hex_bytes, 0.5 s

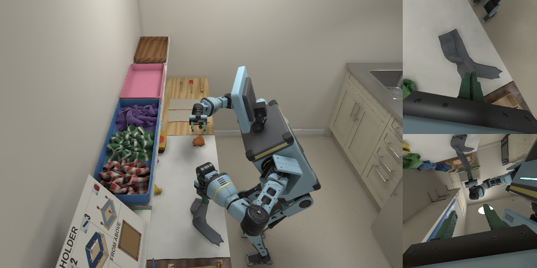R 2 1077 1405, 4 -1 -100, 100 0 4, 60. L 38 1182 954, 1 100 0, 69 0 -72, 3. Base. Camera 1348, 1 62 78, 100 -2 0

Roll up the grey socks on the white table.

80080080080080080074C79F92F9668037FE82FF42800800800
